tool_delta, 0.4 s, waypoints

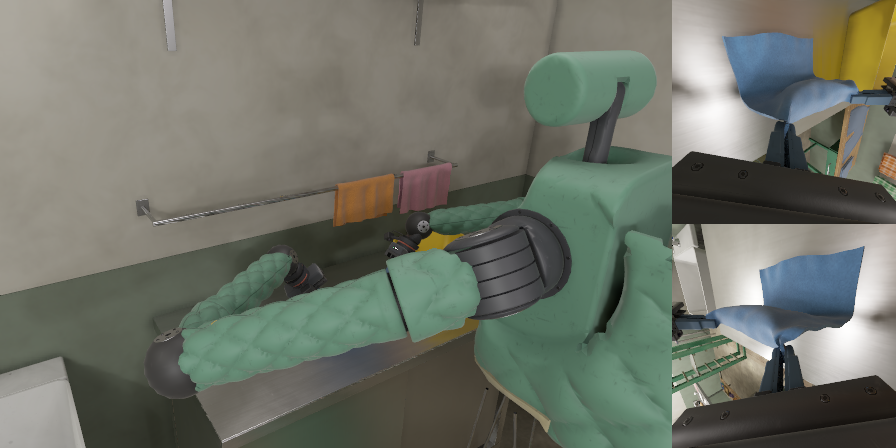R 170 786 1363, -51 78 -36, 48 61 63, 4. L -14 785 1245, 55 78 31, 77 -61 17, 3. Base. Camera 948, 1 40 92, 100 -3 0

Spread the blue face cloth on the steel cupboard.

R456510528502495505496 L455490529498495495497 B500500500
